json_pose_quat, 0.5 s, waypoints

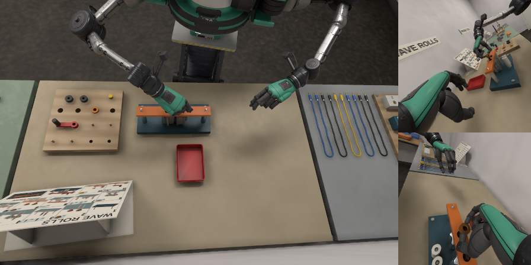R 387 -48 150, -24 19 -95, 47 88 6, 14, tips 17 27 107, 17 66 108, 7 45 63, -10 43 56, -22 42 51. L 338 243 175, 32 -39 -87, -55 67 -50, 50, tips 15 -14 124, 24 -79 126, 6 -79 126, -10 -41 66, -22 -39 59. Base. Camera 827 5 924, -41 3 -91, -13 99 9
{"right": {"position": [0.387, -0.048, 0.150], "rotation": [0.140, -0.233, -0.960, -0.064], "gripper": 0.014, "thumb": [0.017, 0.027, 0.107], "index": [0.017, 0.066, 0.108], "middle": [0.007, 0.045, 0.063], "ring": [-0.010, 0.043, 0.056], "little": [-0.022, 0.042, 0.051]}, "left": {"position": [0.338, 0.243, 0.175], "rotation": [0.088, -0.325, 0.910, -0.243], "gripper": 0.050, "thumb": [0.015, -0.014, 0.124], "index": [0.024, -0.079, 0.126], "middle": [0.006, -0.079, 0.126], "ring": [-0.010, -0.041, 0.066], "little": [-0.022, -0.039, 0.059]}, "base": [0.000, 0.000, 0.000]}

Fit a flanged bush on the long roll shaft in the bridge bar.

{"right": {"position": [0.387, -0.048, 0.138], "rotation": [0.139, -0.233, -0.960, -0.064], "gripper": 0.000, "thumb": [0.017, 0.030, 0.104], "index": [0.018, 0.060, 0.106], "middle": [0.006, 0.045, 0.063], "ring": [-0.010, 0.044, 0.056], "little": [-0.022, 0.041, 0.051]}, "left": {"position": [0.339, 0.243, 0.175], "index": [0.024, -0.080, 0.126], "little": [-0.021, -0.039, 0.059]}}
